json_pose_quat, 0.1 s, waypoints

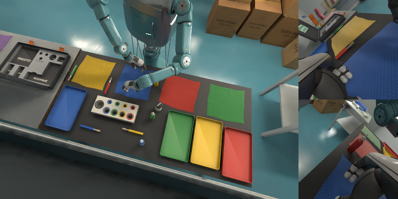R 379 111 46, 0 0 -100, -28 96 0, 44, tips 15 17 124, 21 76 125, 4 77 125. L 551 162 44, 0 0 -100, -30 95 0, 45, tips 15 -17 124, 21 -77 125, 4 -77 126. Base. Camera 896 496 1003, -34 -19 -92, -52 85 2
{"right": {"position": [0.379, 0.111, 0.046], "rotation": [0.001, 0.140, -0.990, 0.001], "gripper": 0.044, "thumb": [0.015, 0.017, 0.124], "index": [0.021, 0.076, 0.125], "middle": [0.004, 0.077, 0.125]}, "left": {"position": [0.551, 0.162, 0.044], "rotation": [0.002, 0.152, -0.988, -0.001], "gripper": 0.045, "thumb": [0.015, -0.017, 0.124], "index": [0.021, -0.077, 0.125], "middle": [0.004, -0.077, 0.126]}, "base": [0.000, 0.000, 0.000]}

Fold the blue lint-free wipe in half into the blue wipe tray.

{"right": {"position": [0.379, 0.111, 0.038], "rotation": [0.001, 0.144, -0.990, 0.001]}, "left": {"position": [0.551, 0.162, 0.038], "rotation": [0.003, 0.149, -0.989, -0.001], "middle": [0.004, -0.076, 0.125]}, "base": [0.000, 0.000, 0.001]}
